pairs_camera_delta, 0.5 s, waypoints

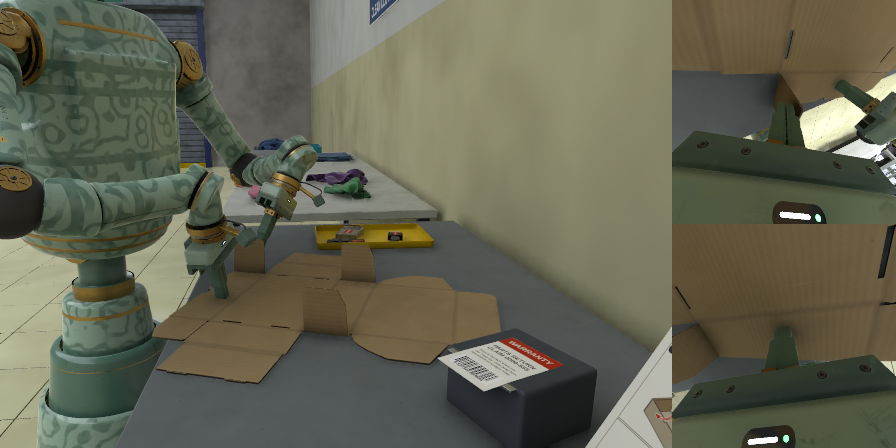R -216 127 945, 7 88 47, -21 47 -86, 0. L -165 39 1090, -37 92 -15, -23 -25 -94, 0. Base. Camera 353, 0 -97 -23

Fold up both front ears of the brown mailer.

R: position x=+0 y=+6 z=+2 rotation rx=-0.3 ry=-0.1 rz=+0.5 | L: position x=-16 y=+55 z=-42 rotation rx=+6.6 ry=-2.7 rz=-14.0 grip=+5 | base forward=+0 left=+0 turn_left=+0.0
